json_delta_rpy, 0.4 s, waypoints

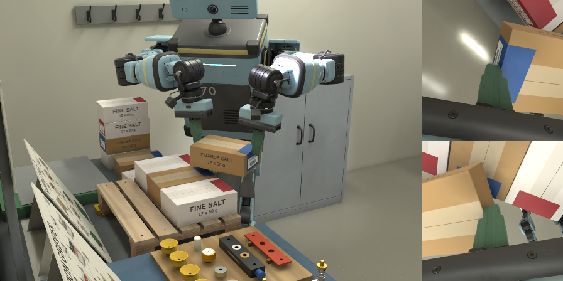R 556 56 1007, 3 12 -99, -27 -95 -12, 0. L 602 244 1005, -3 -11 -99, -25 -96 12, 0. Base. Camera 1860 461 1453, -92 -25 -31, -26 96 -1

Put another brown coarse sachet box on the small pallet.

{"right": {"position": {"x": 2.6, "y": 23.7, "z": 2.6}, "rotation": {"roll": 2.2, "pitch": -0.7, "yaw": -2.8}}, "left": {"position": {"x": 11.4, "y": 5.2, "z": 2.6}, "rotation": {"roll": -1.5, "pitch": -0.2, "yaw": -3.9}}, "base": {"forward": 0.1, "left": 0.1, "turn_left": 0.0}}
